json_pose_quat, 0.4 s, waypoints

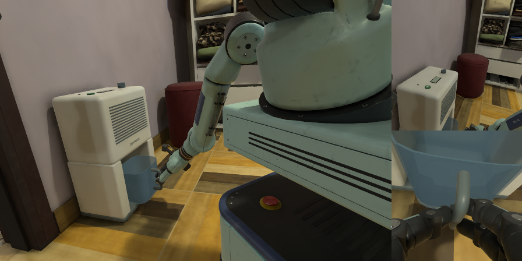R 653 243 131, 57 42 -70, 68 -73 12, 2, tips 0 -16 176, 15 7 178, -15 11 177. L 356 498 712, 88 -48 -7, -46 -87 16, 152, tips 0 92 177, 15 -91 178, -15 -91 178. Camera -120 468 579, 84 -44 -30, -48 -87 -7
{"right": {"position": [0.653, 0.243, 0.131], "rotation": [0.088, -0.851, -0.358, -0.375], "gripper": 0.002, "thumb": [0.000, -0.016, 0.176], "index": [0.015, 0.007, 0.178], "middle": [-0.015, 0.011, 0.177]}, "left": {"position": [0.356, 0.498, 0.712], "rotation": [0.220, 0.721, -0.124, 0.645], "gripper": 0.152, "thumb": [0.000, 0.092, 0.177], "index": [0.015, -0.091, 0.178], "middle": [-0.015, -0.091, 0.178]}}

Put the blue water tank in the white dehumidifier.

{"right": {"position": [0.695, 0.285, 0.124], "rotation": [0.106, -0.848, -0.366, -0.369], "gripper": 0.000, "thumb": [0.000, 0.004, 0.167], "index": [0.015, -0.007, 0.170], "middle": [-0.015, -0.007, 0.170]}, "left": {"position": [0.356, 0.497, 0.712]}}
